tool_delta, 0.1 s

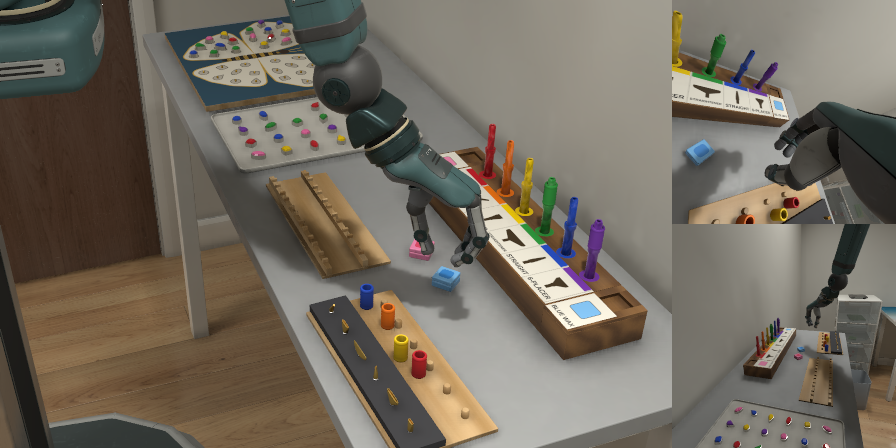R 124 631 912, 1 100 0, 93 -1 -36, 23, tips 15 28 124, 21 66 126, 4 66 125. Base. Camera 747, 0 55 84, 100 1 0

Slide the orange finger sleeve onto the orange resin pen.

R478462531501500505500t500500500i500500500m500500500
